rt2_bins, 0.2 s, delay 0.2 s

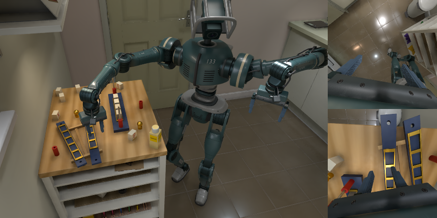R 635 -291 1064, -1 -2 -100, 85 -53 0, 48. L 309 383 1209, 0 0 -100, 0 -100 0, 110. Base. Camera 1228 375 1845, -70 -37 -61, -47 88 2

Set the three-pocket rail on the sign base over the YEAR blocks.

0 128 128 128 128 128 128 144 128 128 128 128 128 128 0 127 128 128
